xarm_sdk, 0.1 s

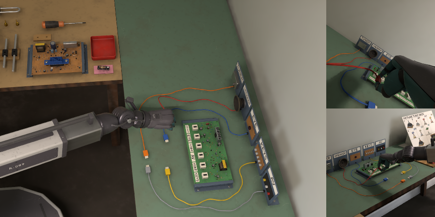R 809 -14 87, 44 -2 -90, 85 -32 42, 0, tips 14 36 122, 16 64 122, 7 32 70, -8 29 64, -17 31 56. Base. Camera 333 -633 1396, 31 44 -84, 88 -48 7
arm.set_servo_cartesian([809.5, -13.9, 86.6, 155.0, -6.9, 72.6])
arm.set_gripper_position(0)
arm.move_thumb(13.8, 36.4, 121.6)
arm.move_index(15.5, 63.5, 122.4)
arm.move_middle(7.3, 32.3, 70.3)
arm.move_ring(-8.2, 28.7, 64.2)
arm.move_little(-17.4, 31.4, 56.5)
base.move(0.0, 0.0, 0.0)

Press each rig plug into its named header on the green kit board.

arm.set_servo_cartesian([831.6, -23.9, 91.2, 155.3, -15.6, 76.5])
arm.move_thumb(16.9, 53.3, 114.7)
arm.move_index(18.0, 46.9, 118.4)
arm.move_middle(7.2, 32.3, 70.2)
arm.move_ring(-7.7, 29.2, 63.6)
arm.move_little(-16.7, 31.6, 57.2)
base.move(0.1, 0.0, 0.0)
